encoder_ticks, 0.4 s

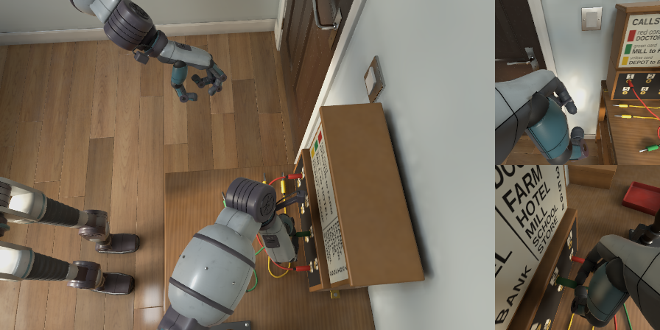R joints 81 24 -80 91 -137 96 -21, 782 -19 115, 39 36 -85, 10 -93 -34, 0, tips 22 46 133, 28 67 136, 9 54 85. L joints 58 88 -57 137 44 -53 97, 534 318 234, 19 -42 -89, -91 -41 0, 14, tips 24 -34 133, 26 -83 135, 9 -54 93. Torso joints 546. Base. Camera 649 -205 1078, 1 37 -93, 100 3 2
2965,2321,1137,3079,492,3142,1810,0,22,46,133,28,67,136,9,54,85,2703,3054,1396,3612,2552,1448,3157,14,24,-34,133,26,-83,135,9,-54,93,546,0,0,2048

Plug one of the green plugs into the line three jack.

2965,2324,1137,3083,492,3140,1808,0,27,66,122,31,48,123,9,55,80,2703,3053,1396,3611,2552,1447,3156,14,24,-33,134,25,-82,135,9,-55,92,546,0,0,2048
